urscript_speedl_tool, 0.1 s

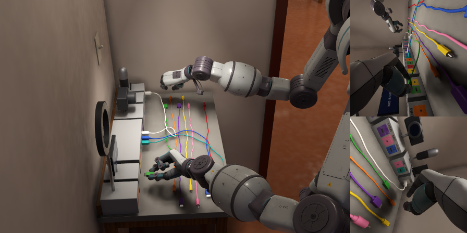R -61 1007 1699, -15 75 64, -99 -17 -4, 7, tips 21 39 153, 24 77 155, 9 54 93. L -114 1014 1106, -85 53 5, 3 14 -99, 3, tips 18 -42 153, 24 -75 155, 9 -55 79. Base. Camera 1084, -2 57 82, 100 4 0

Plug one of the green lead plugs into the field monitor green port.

speedl(in_tool([0.000, 0.000, 0.000, 0.00, 0.00, 0.00]), a=5) # right
rq_move(241) # right
set_thumb([0.000, 0.000, 0.000]) # right
set_index([0.000, 0.000, 0.000]) # right
set_middle([0.000, 0.000, 0.000]) # right
speedl(in_tool([0.052, 0.036, 0.043, 0.00, -0.04, 0.01]), a=5) # left
rq_move(255) # left
set_thumb([0.000, 0.000, 0.000]) # left
set_index([0.000, 0.000, 0.000]) # left
set_middle([0.000, 0.000, 0.000]) # left
set_base([0.000, 0.000, 0.00])
